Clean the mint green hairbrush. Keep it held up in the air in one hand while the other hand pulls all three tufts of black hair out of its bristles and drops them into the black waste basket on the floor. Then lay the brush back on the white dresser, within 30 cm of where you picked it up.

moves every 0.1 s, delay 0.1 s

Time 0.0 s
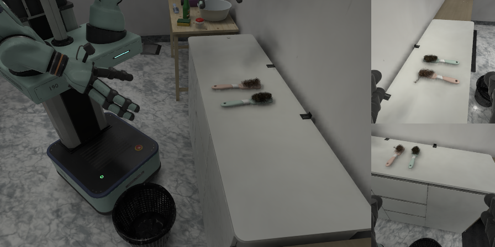C544 R458609397581557515520496402152t500408677i515590678m485590678e359492389 L538585522535559427409504459152t500592677i515409678m485409678e451483560

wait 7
L500500500
R500500500
hold
Rt500504500i500497500m500497500 L500502497500499501500t500496500i500504500m500504500
Rt500507500i500493500m500493500 L501504492501496503500t500493500i500508500m500508500
Rt500510500i500490500m500490500 L503507487502494504500t500490500i500510500m500510500
Rt500510500i500490500m500490500 L504509484503492505500t500490500i500510500m500510500
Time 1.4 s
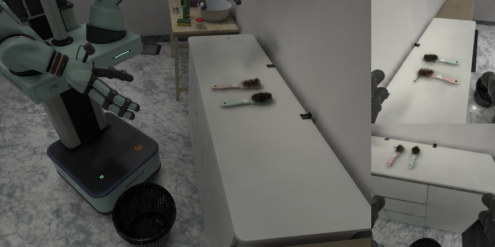C544 R458609397581557515520496402148t500414677i515584679m485584679e359492389 L539586520536560429411501455148t500586677i515416678m485416678e450483559

Rt500509499i500490499m500490499 L504511480503491507500t500491500i500510500m500510500
Rt500507499i500490499m500490499 L505512479504490507500t500493500i500510500m500510500
Rt500506500i500490500m500490500 L505513477504490508500t500494500i500510500m500510500
Rt500506500i500490500m500490500 L505514477504489508500t500494500i500511500m500511500
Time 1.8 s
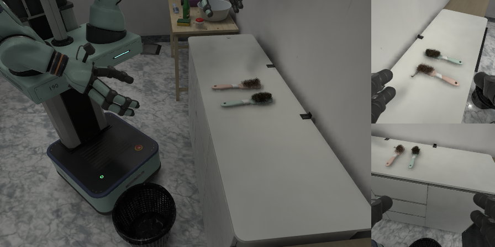C544 R458609397581557515520496402125t500424676i515572678m485572678e359492389 L541590513539566436416496446126t500576677i515427678m485427678e450482558

Rt500507500i500489500m500489500 L505514477504489508500t500493500i500511500m500511500
Rt500508500i500489500m500489500 L505514477504489508500t500493500i500511500m500511500
Rt500508500i500489500m500489500 L505512479504490507500t500492500i500511500m500511500
Rt500508500i500489500m500489500 L504510481503491506500t500492500i500511500m500511500
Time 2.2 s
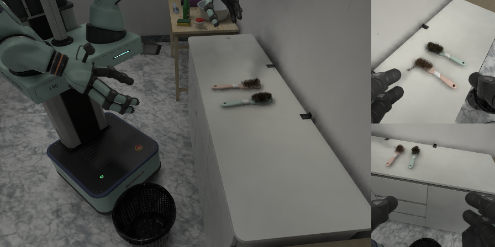C544 R458609397581557514520496402102t500434677i515558678m485558678e359492389 L543597503539575447428490432102t500567677i515442678m485442678e454483557

Rt500508500i500488500m500488500 L504509483503492506500t500491499i500511497m500511497
Rt500509500i500488500m500488500 L503509485503493505500t500491499i500512492m500512492
Rt500509500i500488500m500488500 L503508487502494504500t500491499i500511487m500511487
Rt500509500i500490500m500490500 L503507488502494504500t500491500i500510485m500510485
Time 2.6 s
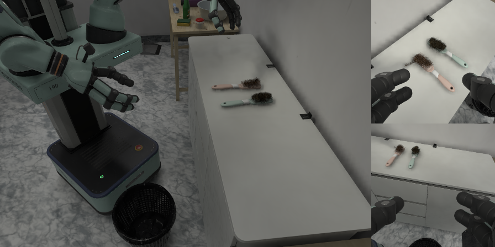C544 R458609397581557515520496402077t500444677i515544678m485544678e359492389 L544602496539580455436488424076t500556676i515458673m485458673e459484555

Rt500509500i500495500m500495500 L503507488502494505500t500490496i500509490m500509490
Rt500510500i500496500m500496500 L504507487502494505500t500489491i500504495m500504495
Rt500511500i500498500m500498500 L503508487502493504500t500489486i500504499m500504499
Rt500502500i500497500m500497500 L503508487502493504500t500490486
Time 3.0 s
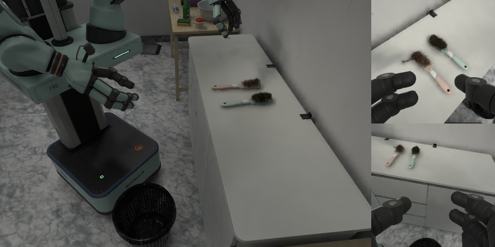C544 R458609397581557515520496402058t500456677i515536678m485536678e359492389 L546605491537584460444486419052t500542670i515467660m485467660e464486553

Rt500508498i500492498m500492498 L504508485502493505500t500492493i500501500m500501500
Rt500502500i500500499m500500499 L505510483503492506500t500498503i500504499m500504499
Rt500503500i500499500m500499500 L505512481503491507500t500504503i500500499m500500499
Ri500504501m500504501 L505513479504490507500t500501498
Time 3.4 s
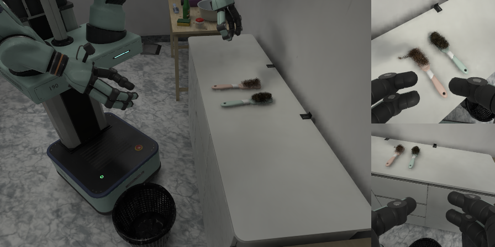C544 R458609397581557514520496402048t500462676i515532677m485532677e359492389 L547609484534588467454485413041t500534663i515470660m485470660e469487545

L506513478504489507500t500497495i500499500m500499500e516506467
Rt500501500 L506513477504489507500t500498498i500502500m500502500
L506514478504489508500t500502500i500500501m500500501
L506514477504489508500t500499499
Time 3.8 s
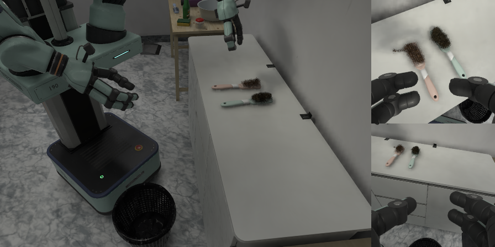C544 R458609397581557514520496402050t500463676i515535678m485535678e359492389 L550615475529593477470486406041t500534659i515471660m485471660e475489531

L506514476504489508500t500498499i500499500m500499500
L506514477503490508500t500497499
L506514477503490508500
L506514477504489507500
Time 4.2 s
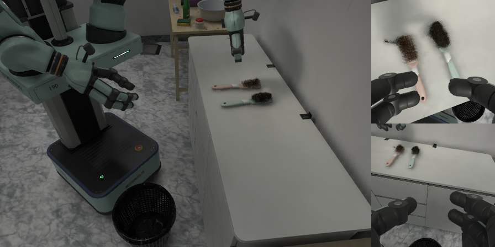C544 R458609397581557514520496402050t500463676i515535678m485535678e359492389 L552621466520597486486488402040t500533659i515470660m485470660e482495516

L507514477504489507500
L507514477503490508500
L506516478503490508500
L506521478504490507500
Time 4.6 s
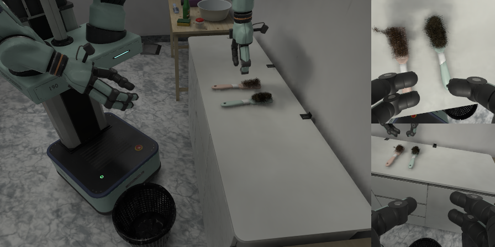C544 R458609397581557514520496402050t500463676i515535678m485535678e359492389 L554627456510599494503493400040t500532659i515470660m485470660e488503502

L505527479503491507500
L505532483502492505500
L504534489502494504500
L502531494501497502500
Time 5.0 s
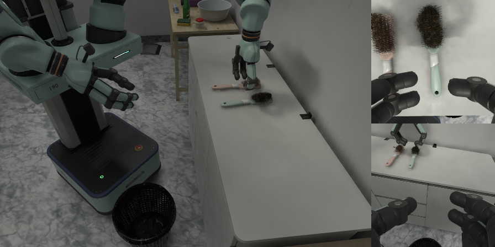C544 R458609397581557514520496402050t500463676i515535678m485535678e359492389 L556639448501600499516499401040t500532659i515470660m485470660e494516490

L501526497
L500520499
L500514500
L499507500500499500500
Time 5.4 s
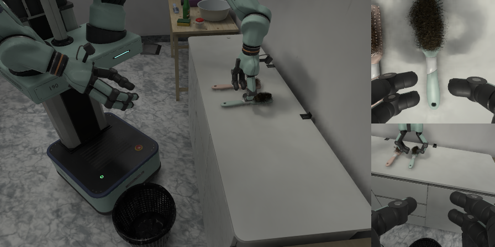C544 R458609397581557515520496402050t500463676i515535678m485535678e359492389 L556649447500600500517500402040t500532659i515470660m485470660e498524486

L500502500
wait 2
L500500500
L500502500
L500505500
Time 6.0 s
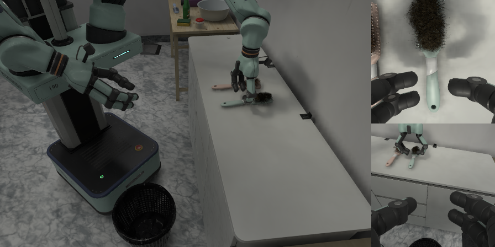C544 R458609397581557515520496402050t500463676i515535678m485535678e359492389 L556650447500600500518500402040t500532659i515470660m485470660e498526485

L500506500
L499506500
L499505500
L499506500
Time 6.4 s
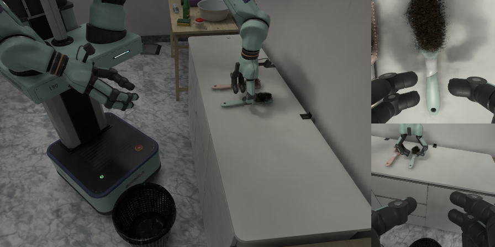C544 R458609397581557515520496402050t500463676i515535678m485535678e359492389 L556652447500600500518500402040t500532659i515470660m485470660e499527485

L500506500
L499506500
L499505500
L500506500
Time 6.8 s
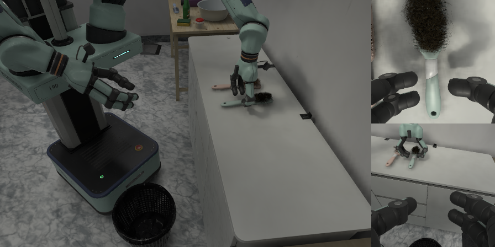C544 R458609397581557515520496402050t500463676i515535678m485535678e359492389 L556655447500600500518500402040t500532659i515470660m485470660e499528484

L500506500
L500506500
L499505500
L500505500
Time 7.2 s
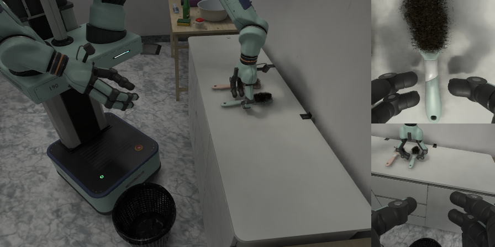C544 R458609397581557515520496402050t500463676i515535678m485535678e359492389 L556657447500600500518500402040t500532659i515470660m485470660e500530484

L500506500
L500506500
L500506500
L500506500
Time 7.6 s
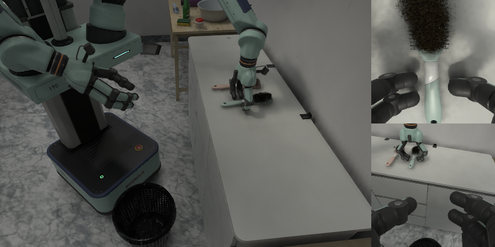C544 R458609397581557515520496402050t500463676i515535678m485535678e359492389 L556660447500600500518500402040t500532659i515470660m485470660e500531483

L500506501
L500505501
L500505500
L500500500
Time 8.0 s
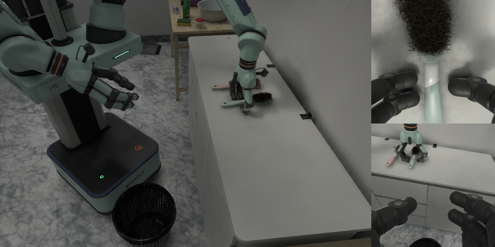C544 R458609397581557515520496402050t500463676i515535678m485535678e359492389 L556662447500600500518500402040t500532658i515470660m485470660e501533483

hold
hold
Lm500500501
hold
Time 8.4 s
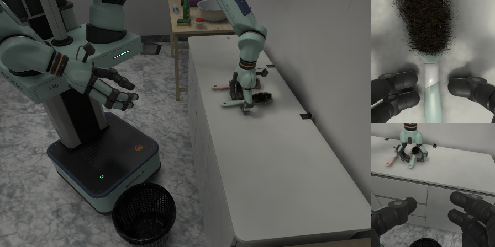C544 R458609397581557515520496402050t500463676i515535678m485535678e359492389 L556662447500600500518500402040t500532658i515470660m485470660e501533483

hold
Lt500497500i500502500m500502500
L500500500t500495500i500505500m500505500
hold
Lt500497500i500504500m500505500
Lt500498500i500504500m500505500
